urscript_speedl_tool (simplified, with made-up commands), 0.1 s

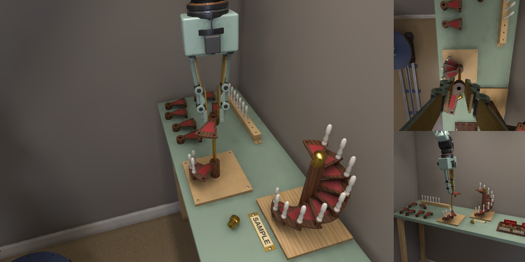R 15 407 574, 1 99 -14, 99 1 11, 27. Base. Camera 652, -4 63 78, 100 7 0

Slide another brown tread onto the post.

speedl(in_tool([0.005, 0.000, 0.033, 0.00, 0.00, 0.00]), a=5)
rq_move(255)
set_base([0.000, 0.000, 0.00])
